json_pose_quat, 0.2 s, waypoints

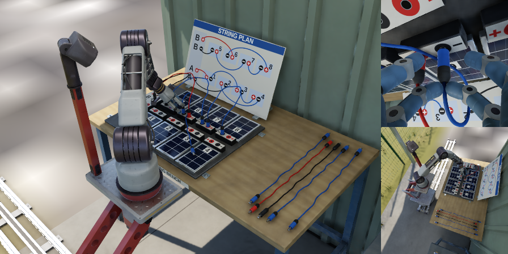R 782 385 94, 53 -24 -81, 41 91 0, 43, tips 18 -29 147, 18 30 147, -18 8 142, -18 -9 142. Camera -415 -1007 1267, 55 60 -58, 71 -70 -6
{"arm": {"position": [0.782, 0.385, 0.094], "rotation": [0.301, 0.199, 0.930, -0.067], "gripper": 0.043, "thumb": [0.018, -0.029, 0.147], "index": [0.018, 0.030, 0.147], "middle": [-0.018, 0.008, 0.142], "ring": [-0.018, -0.009, 0.142]}}

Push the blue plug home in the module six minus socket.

{"arm": {"position": [0.783, 0.383, 0.079], "rotation": [0.297, 0.199, 0.931, -0.066], "middle": [-0.018, -0.010, 0.132], "ring": [-0.018, 0.009, 0.132]}}
